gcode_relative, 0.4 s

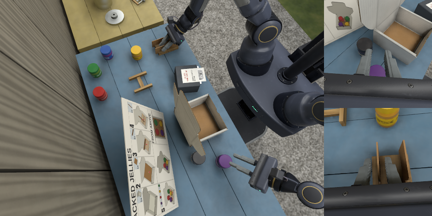R 390 -460 47, 71 -6 -71, -8 -100 0, 26. L 434 193 174, 40 -71 -58, -87 -49 0, 24. Base. Camera 680 104 861, -14 -30 -94, -89 46 -1

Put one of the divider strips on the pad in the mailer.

T1 G91 G1 X0.4 Y0.2 Z-0.2 A0.0 B0.0 C0.0 S0.0
